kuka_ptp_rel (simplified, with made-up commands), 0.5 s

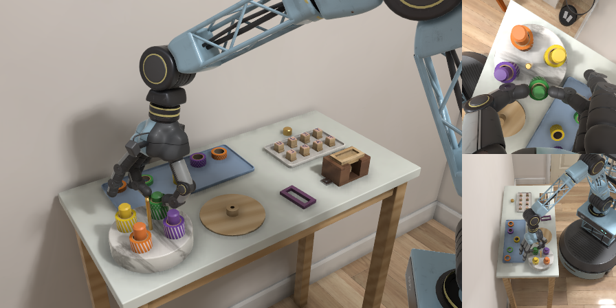R joints 8 19 -2 102 16 56 1, 702 -48 82, 10 20 -97, 94 -33 3, 32, tips 0 -29 158, 30 94 177, 0 26 160, -30 94 177. Torso joints 272. Camera 368 702 676, 19 -83 -52, -98 -22 -1

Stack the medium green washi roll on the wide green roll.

PTP_REL {A1 -0.13, A2 -0.45, A3 -0.13, A4 -0.38, A5 -0.13, A6 0.70, A7 0.75}
GRIP(35.5)
SET_thumb({thumb_x 0.0, thumb_y -7.3, thumb_z 2.7})
SET_index({index_x 0.0, index_y 0.9, index_z 0.1})
SET_middle({middle_x 0.0, middle_y 10.1, middle_z 3.1})
SET_ring({ring_x 0.0, ring_y 0.9, ring_z 0.1})
